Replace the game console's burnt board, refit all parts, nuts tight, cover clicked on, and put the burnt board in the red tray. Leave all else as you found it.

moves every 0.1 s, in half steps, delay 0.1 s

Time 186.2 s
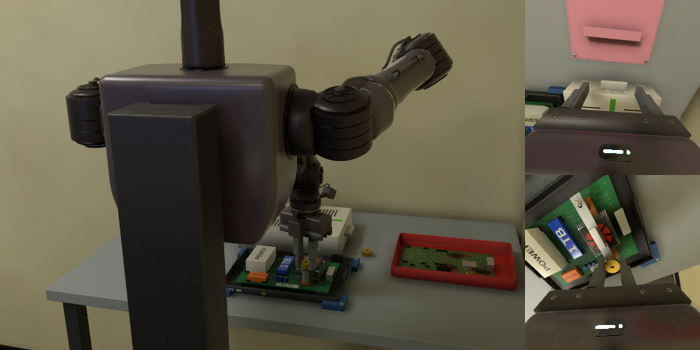C517 R524647553500600500572500431025e580532539 L484645641500600500530500595085e436551590

R498498499500610500500
R498498499500610500500e513520494
R498498499500612500500
R498498499500610500500
R498498499500610500500
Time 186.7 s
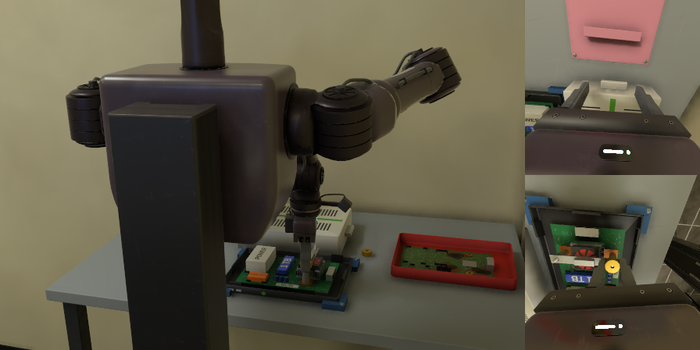C517 R523647553500600500476500403025e584538537 L484645641500600500530500595085e436551590

R498498499500612500500e508518495
R498498499500610500500
R498498499500610500500
R498498499500612500500
R498498499500610500500e501520498
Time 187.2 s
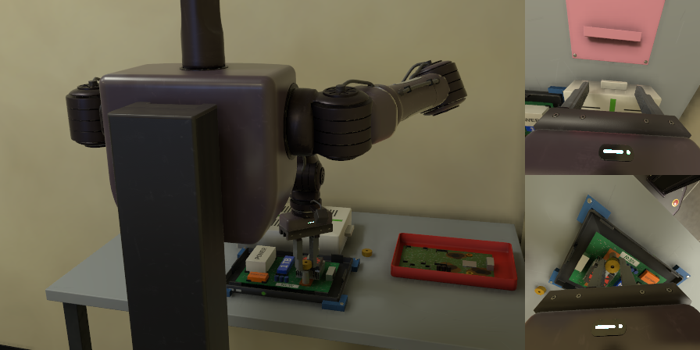C517 R524647553500600500404500472025e586544535 L484645641500600500530500595085e436551590

R498498499498610499500
R498498499498610499500
R498498499500612500500e502514497
R498498499501610498500
R498498499500610500500e501508498
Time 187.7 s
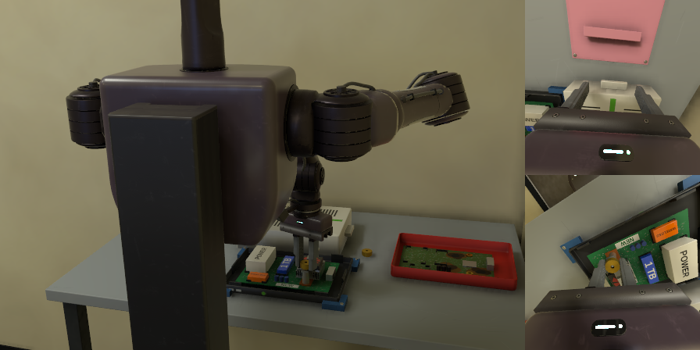C517 R524647553500600500428500569025e588549534 L484645641500600500530500595085e435551590

R498498499500610500500e496496502
R498498499500610500500
R498498499498610499500e500510500
R498498499498612499500e497496505
R498498499500612500500e495492504
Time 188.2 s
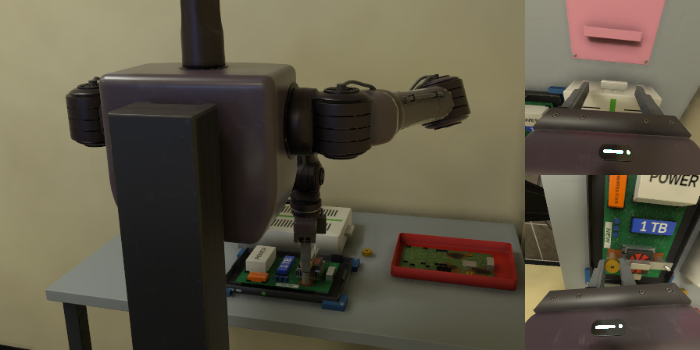C517 R524647553500600500523500597025e588551533 L484645641500600500530500595085e436551590

R498498499500610500500
R498498499500610500500e499498502
R498498499500610500500e497488505
R498498499500610500500
R498498499500602500500
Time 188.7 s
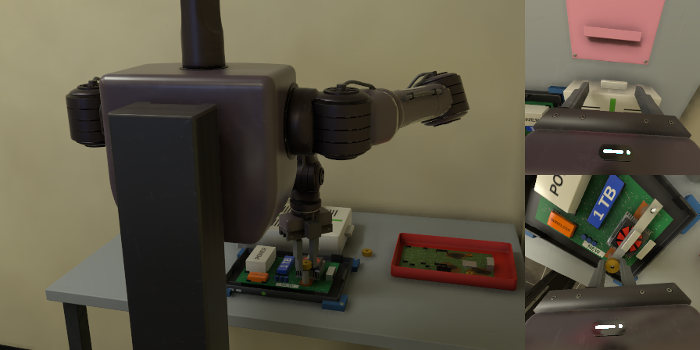C517 R524647553500600500596500529025e588550534 L484645641500600500530500595085e436551590

R498498499500564500500
R498498499500524500500e499498502
hold
hold
R498498499500498500510
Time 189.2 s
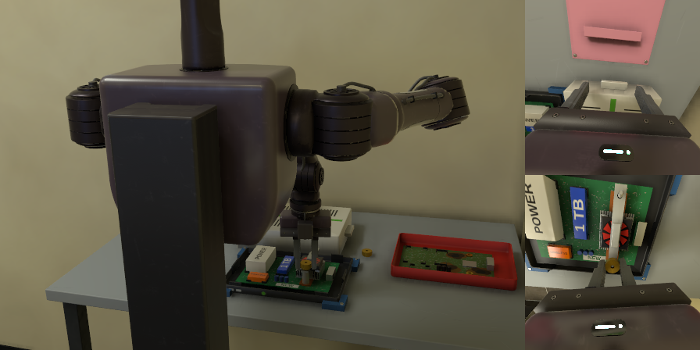C517 R524647553500600500599500489025e588552533 L484645641500600500530500595085e436551590

hold
hold
hold
hold
hold
R499500497500492500500
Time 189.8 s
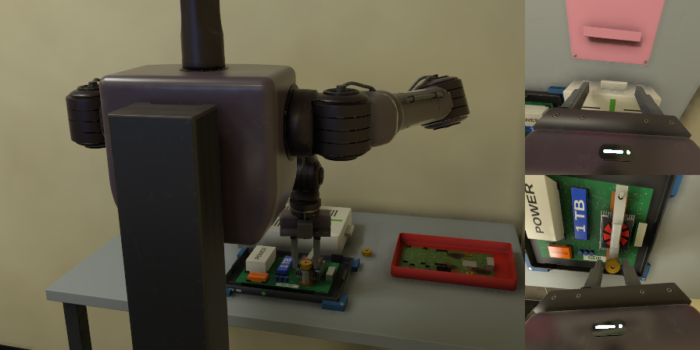C517 R523647554500600500599500490035e588551533 L484645641500600500530500595085e436551590

R499500497500454500500
R499498497500412500500
R499498497500394500500e496482507
R499500497500390500500
R498498499500388500500e489480510
